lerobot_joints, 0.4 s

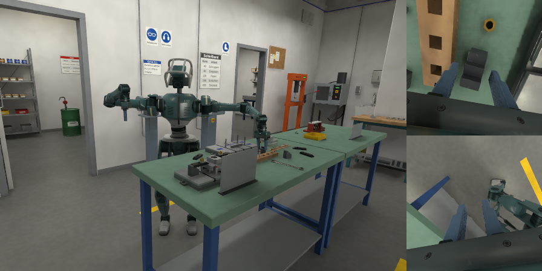R joints 121 84 -94 122 -72 110 118, 317 -362 223, 0 0 -100, -97 -24 0, 26. L joints 70 91 -79 85 -92 74 -62, 380 609 45, 12 8 -99, -82 -55 -14, 52. Torso joints 400. Base. Camera 1966 80 502, -97 6 -23, 6 100 3
{"right_j1.pos": 120.7, "right_j2.pos": 83.6, "right_j3.pos": -94.1, "right_j4.pos": 122.4, "right_j5.pos": -71.9, "right_j6.pos": 110.2, "right_j7.pos": 118.0, "right_grip.pos": 24, "left_j1.pos": 70.4, "left_j2.pos": 91.3, "left_j3.pos": -78.9, "left_j4.pos": 84.8, "left_j5.pos": -92.5, "left_j6.pos": 74.4, "left_j7.pos": -62.0, "left_grip.pos": 47, "t1.pos": 400.0, "forward.pos": 0.0, "left.pos": 0.0, "turn_left.pos": 0.0}

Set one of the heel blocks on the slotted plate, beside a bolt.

{"right_j1.pos": 120.6, "right_j2.pos": 83.6, "right_j3.pos": -94.1, "right_j4.pos": 122.4, "right_j5.pos": -72.0, "right_j6.pos": 110.2, "right_j7.pos": 118.0, "right_grip.pos": 24, "left_j1.pos": 69.2, "left_j2.pos": 90.6, "left_j3.pos": -79.6, "left_j4.pos": 84.0, "left_j5.pos": -92.6, "left_j6.pos": 72.5, "left_j7.pos": -62.1, "left_grip.pos": 47, "t1.pos": 400.0, "forward.pos": 0.0, "left.pos": 0.0, "turn_left.pos": 0.0}
